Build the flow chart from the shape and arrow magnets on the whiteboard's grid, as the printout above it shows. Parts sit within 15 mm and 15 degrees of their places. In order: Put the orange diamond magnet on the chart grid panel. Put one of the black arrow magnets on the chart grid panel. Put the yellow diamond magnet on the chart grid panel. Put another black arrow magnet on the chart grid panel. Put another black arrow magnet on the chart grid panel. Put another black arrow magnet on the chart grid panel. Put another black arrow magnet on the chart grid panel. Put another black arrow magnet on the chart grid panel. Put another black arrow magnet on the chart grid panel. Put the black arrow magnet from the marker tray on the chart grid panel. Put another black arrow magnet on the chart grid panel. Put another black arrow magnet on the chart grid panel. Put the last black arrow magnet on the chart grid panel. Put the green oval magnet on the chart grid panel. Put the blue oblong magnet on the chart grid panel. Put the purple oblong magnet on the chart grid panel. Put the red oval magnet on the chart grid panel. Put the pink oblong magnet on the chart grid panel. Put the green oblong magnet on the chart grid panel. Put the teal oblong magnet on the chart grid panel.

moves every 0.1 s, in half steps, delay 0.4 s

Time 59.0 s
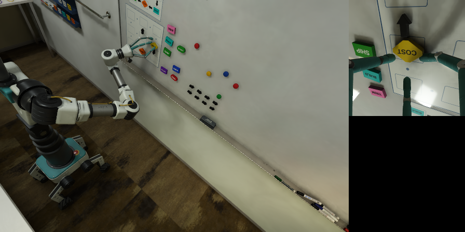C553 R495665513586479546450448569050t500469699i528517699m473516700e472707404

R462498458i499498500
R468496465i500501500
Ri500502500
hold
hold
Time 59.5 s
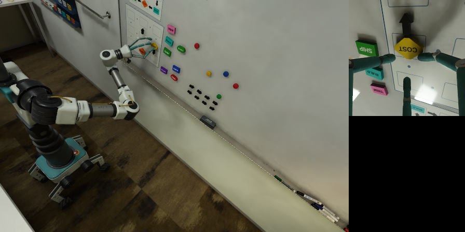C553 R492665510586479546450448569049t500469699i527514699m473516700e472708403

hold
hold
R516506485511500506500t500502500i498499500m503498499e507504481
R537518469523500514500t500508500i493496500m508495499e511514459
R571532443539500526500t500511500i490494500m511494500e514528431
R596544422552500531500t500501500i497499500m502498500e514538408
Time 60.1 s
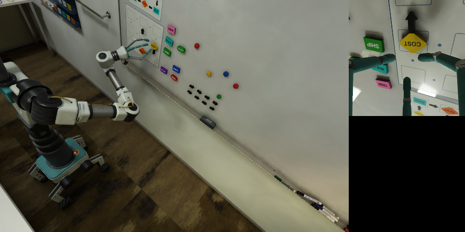C553 R489665506586479546450448569049t500469699i527515699m473516700e472709401

R612550409561500536500t500506499i492496498m508495498e512542394
R617554404567502537500t500504500i497499500m502498500e509540389
R619554404569502537500t500504499i496497499m505497499e503534392
R617554404569504535500t500499501i501500501m499501501e500530396
R619556404569504533500t500501500i498499500m502499500e497526401
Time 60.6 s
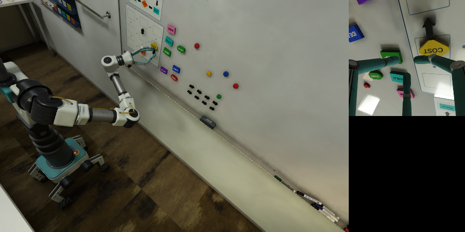C553 R501671497589482542459428556032t500476699i519511699m481511699e474712393

R619556404571506532500t500506499i493496498m507496498e494522406
R619556404572506530500t500501500i501501500m499501500e491518412
R617554404572508528500t500498501m496502501e488516419
R610552410567508525500e488514429
R601546417561508524500e488512443
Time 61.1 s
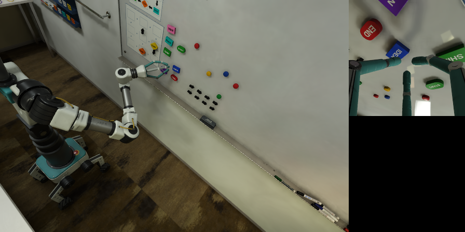C553 R526683477593488533482403515021t500482699i514508699m486508699e475719372

R582538433552506517500e488510457
R562526451539506514500e491508471
R537516469524504508500
R518506487513502504500
hold
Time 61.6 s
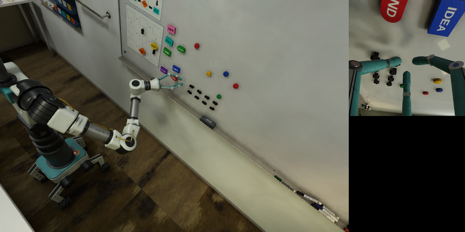C553 R550695459597493524501405469023t500482700i516509699m484509699e473723356

hold
hold
hold
hold
hold
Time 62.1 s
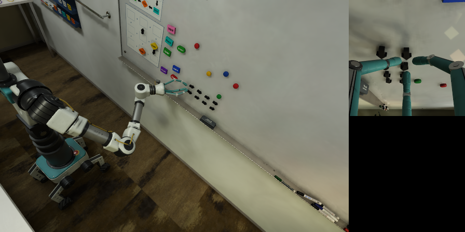C553 R557698454598494521505410456024t500482700i516509699m484509699e472724352

R496494501
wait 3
R517496507
R537496514
R546496520
R538498520
R523496516
R510496510
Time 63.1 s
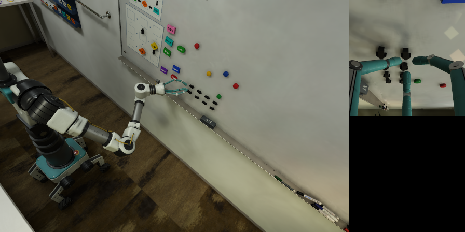C553 R557698454598494521504410456024t500482700i516509699m484509699e472724353

R506496509
hold
R501496506
R501496504
Rt500501501i499499501m502499501
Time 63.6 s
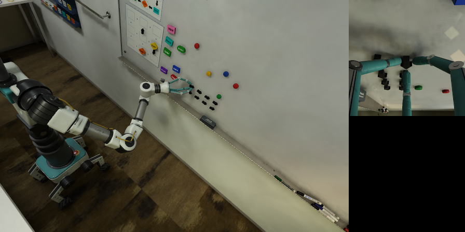C553 R565698458598494521504410456024t500482700i516509699m484509699e473723358

Rt500503501i494496501m504498501
Rt500503501i497497501m505498500
Rt500504500i496497500m506497499
Rt500501499i497497498m504497498
Rt500505498i492494497m508495497
R498494500i492494496
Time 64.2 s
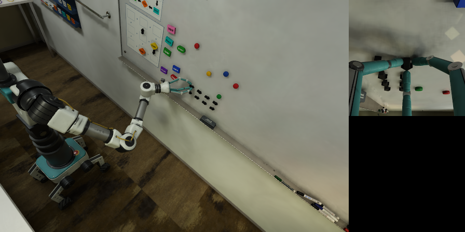C553 R565698458598495521505410456020t500485699i514509699m485508700e473723359

R491494493i493495497
R485494484e502494479
R475496474i496494498m502499499e502494465
R470496467m501500499
R473496472t500503499i500494499m498501500
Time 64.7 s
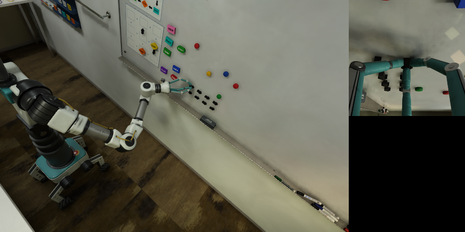C553 R565698458598494521504410456009t500488699i509507699m492504698e473723359

R485496484500500500500i501495500m497502501
hold
Rt500502499i497496499
Rt500501500i495499499m501499500
Rt500501500i496500499
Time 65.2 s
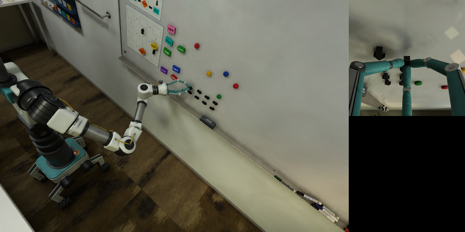C553 R561698454598494521505410456006t500488699i509507699m496503697e473723353

Rt500497502i501502501m497502502
Rt500501500i496498499m502499500
Rt500499501i502501501m498501501
R492496499t500495500i507504501m494503501
R478498502t500491501i510506501m491506501
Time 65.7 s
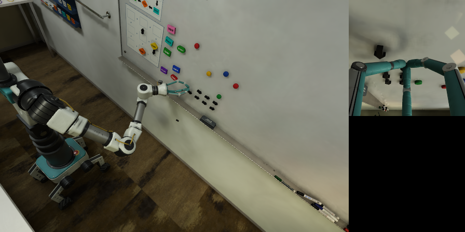C553 R561698453598495521505410456002t500491698i506503698m494503698e473723352

R466498504
R470498503
hold
hold
hold
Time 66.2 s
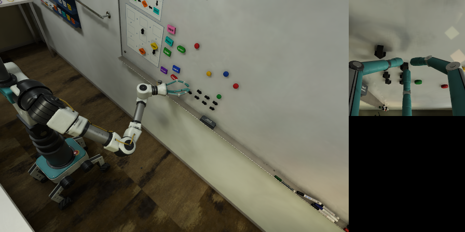C553 R560698453598495521505410456019t500483700i514508699m486508699e473723352

hold
R496496501e491514506
Re474538517
Re456560528
Re446572538
Re439574545
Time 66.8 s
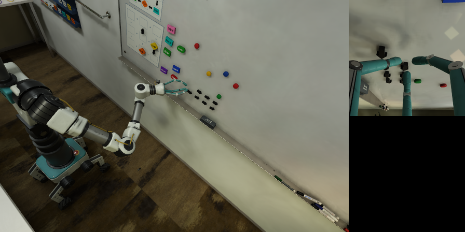C553 R557698454598495521505410456023t500482700i515509699m485509699e472724352

Re436572550
Re431568557
Re427562561
Re427558568
Re425552572
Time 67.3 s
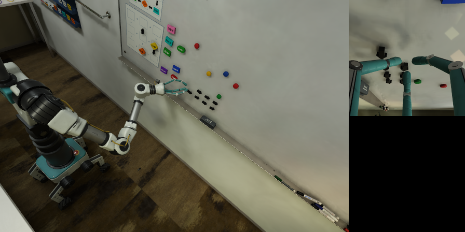C553 R557698454597495522505410456023t500482700i515509699m485509699e464735358

Re424546578
R498494486494496499500e441534547
R497488462477488498500e485512470
R498482429461478497500e535484374
R499476403444466494500e556460308
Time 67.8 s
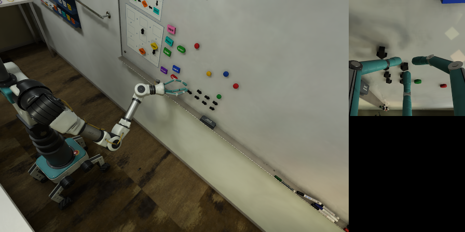C553 R557698454597495522505410456023t500482700i515509699m485509699e449747370

R501472388434458491500e564426261
R498470385429452486500e554392241
R496466385428450482500e535368246
R497466389431450479500e511356271
R496466397437450478500e491360309
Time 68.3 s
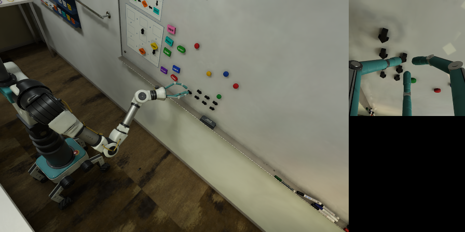C553 R557696443594499534507403477023t500482700i515509699m485509699e447749361

R496468405443452475500e480364341
R497470413451456476500e475370368
R499472423457460477500e477376394
R500476439468468481500e482392422
R498484464e490426453
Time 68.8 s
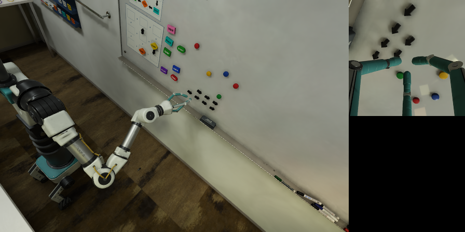C553 R557692422578510562493403525023t500482700i515509699m485509699e454726313

R497490484491492493500e496462478
hold
R498496498
R498498498500500500500
hold
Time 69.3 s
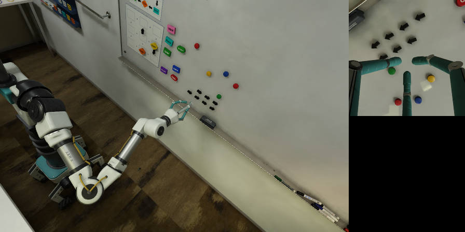C553 R557688410563517575472414543023t500482700i515509699m485509699e450703292

hold
hold
R496500501
R497508505496500499500
R500522510492498499500e507502507
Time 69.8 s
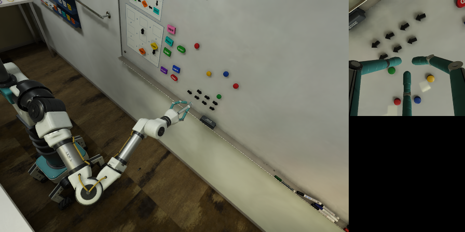C553 R557688410563517576471415544023t500482700i515509699m485509699e449701291

R501542516486496498500e510504510
R502562524479494498500e515508516
R501580528471492495500e518510519
R500598535462488494500e523512524
R497614539456484493500e527510528
R489628544452478492500e530508531
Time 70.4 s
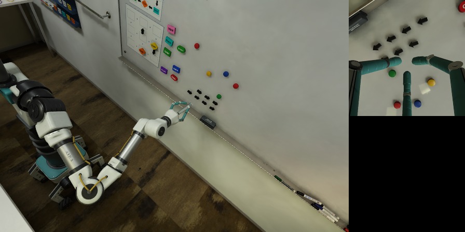C553 R557690410563519576471416546023t500482700i515509699m485509699e450702292

R484640546445474489500e532508535
R477648545441468488500e535506539
R472656539437462487500e537504540
R467660534434456485500e540500542
R462660525431452486500e540498544
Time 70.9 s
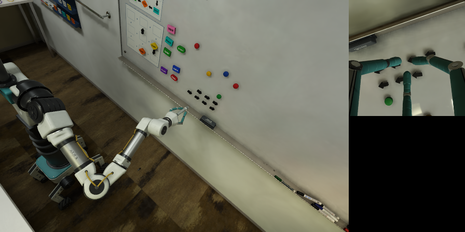C553 R557713418557536574462432563023t500482700i515509699m485509699e454704297

R458656513428446484500e540494544
R455650500428442484500e540490544
R454644484429438486500e538486542
R456636467431436488500e535484541
R459622452431434490500e535482539
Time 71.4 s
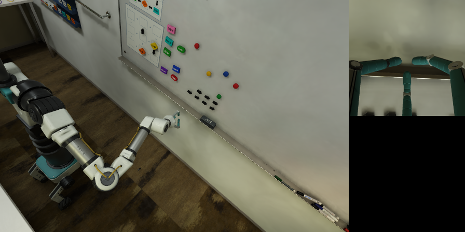C553 R551747425544561566439467572023t500482700i515509699m485509699e461706305

R463610439434434493500e533482537
R470598430437434497500e528484534
R474584421441438498500e526482530
R477570417445440501500e523482526
R481558414450444503500e518482521
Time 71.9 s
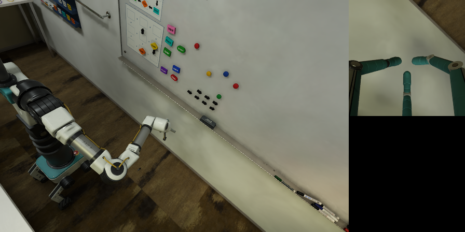C553 R542778420528585544411505546023t500482700i515509699m485509699e468703313

R487544413456450506500e515484518
R488534419461456507500e513488516
R491526426467462506500e511490514
R493518436471468507500e508492513
R495512448477476506500e508494513
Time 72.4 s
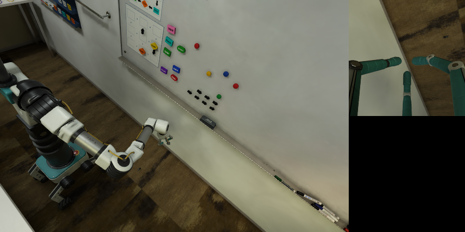C553 R537795405517597519401517503023t500482700i515509699m485509699e474699319

R497506460485482505500
R496502476490490502500
R498498488
hold
hold
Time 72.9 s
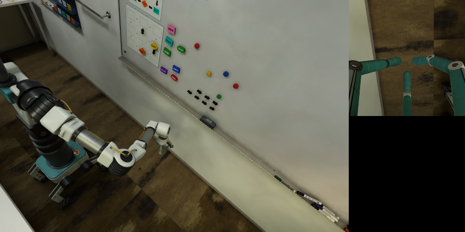C553 R535803387510599496405508470023t500482700i515509699m485509699e476695321

hold
R498498498
R498504498e501512504
R498516498e501524504
R496528499498500500500e503536506
R496542499e505546505
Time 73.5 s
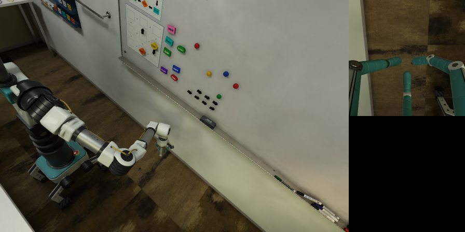C553 R535803384509599492406506465023t500482700i515509699m485509699e476695321

R496552499e507552505
R497564496e507558507
R496562499500500502500e507554507
R498556500e509550507
R498556498e509550507
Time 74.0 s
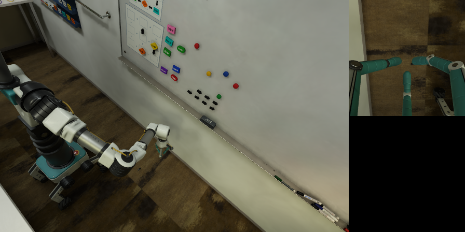C553 R534809383509599491406506465023t500482700i515509699m485509699e476699321

R498554498e511546506
R498550498e511544504
R496550499e513542506
R496552499e513544506
R498556498e514544508
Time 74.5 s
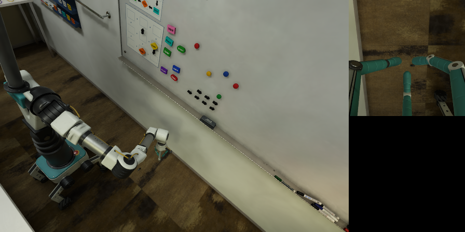C553 R534822383508599491406505465023t500482700i515509699m485509699e478709322

R498552498498500500500e514542510
R498552498e514540512
R498544500e514534510
R498548500e514534510
R498548500e516532511
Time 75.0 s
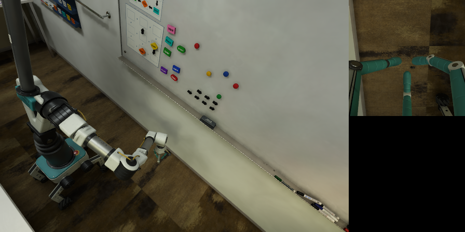C553 R534833383508599491406505465023t500482700i515509699m485509699e480716322

R498554500e517534513
R500552498e517530513
R498550500e517530513
R500550500502500498500e517528515
R498548502e517526517
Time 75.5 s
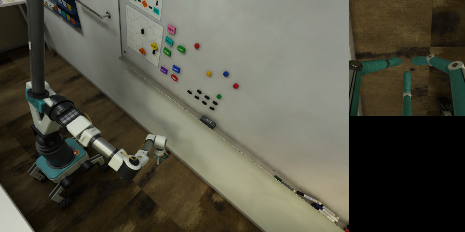C553 R534844383508599490406504465023t500482700i515509699m485509699e483722324

R500544502e520522519
R500538502e520514523
R500532502502500500500e521506525
R500520502e516502522
R501504504
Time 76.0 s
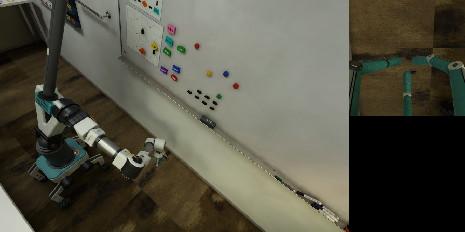C553 R534855383509599491406505465023t500482700i515509699m485509699e487726327

hold
hold
hold
R496504499t500501500m500499500
R483522505499508496500t500506500i496498500m504497500
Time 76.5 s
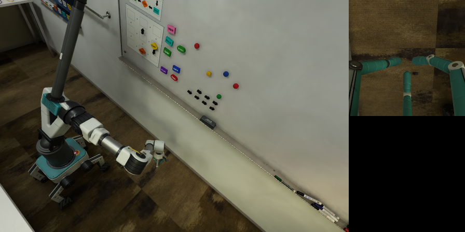C553 R535860384509599492406506465023t500482700i515509699m485509699e490725332

R468550514499518494500
R443590524500532490500t500506500i496498500m504498500
R429620535500544488500t500506500i496498500m504498500
R415640539500550486500t500506500i496498500m504498500
R410646544499554484500t500506500i496498500m504497500
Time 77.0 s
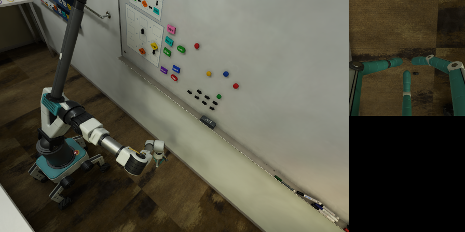C553 R534862384509599492406506467017t500486700i513508699m487508700e490726332

R408648544501554482500t500505500i496498500m504497500
R409648546501554482500i496498500m504498500
R408650544503554481500i496497500m505497500
R408650544503554481500t500503499i499499499m502499499
R408650544504554479500t500507497i494496497m507496497
